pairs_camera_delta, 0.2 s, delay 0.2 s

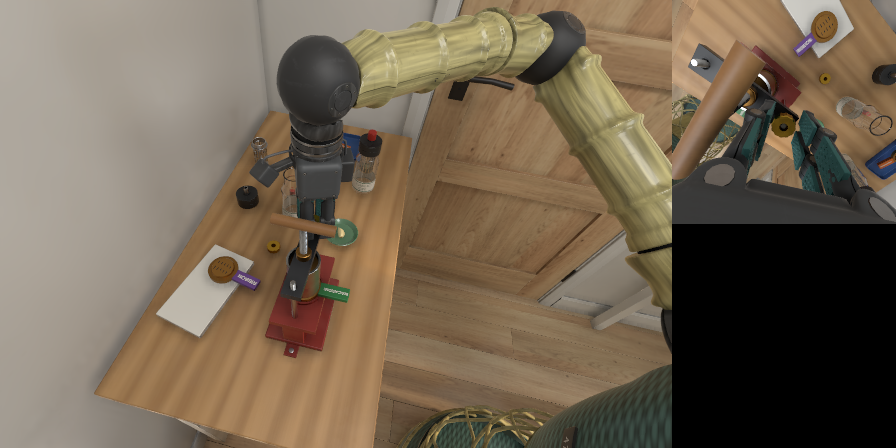R -35 -8 532, -7 61 79, -16 -79 60, 34. Camera 628, 7 -62 -78

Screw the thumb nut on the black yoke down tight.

position x=-1 y=+0 z=-1 rotation rx=+0.1 ry=-2.5 rz=-3.0 grip=-34
